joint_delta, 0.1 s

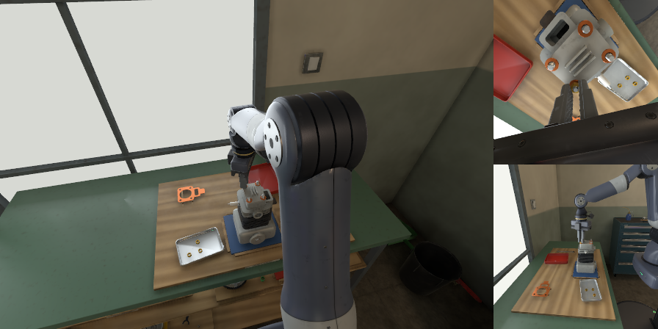R joints -2 32 79 0 70 -60, 528 17 234, -1 0 -100, -88 47 1, 12. Torso joints 543. Base. Camera 23 134 757, 73 -18 -65, -24 -97 0

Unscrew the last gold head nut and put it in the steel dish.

R499499500498500292488 B500500500
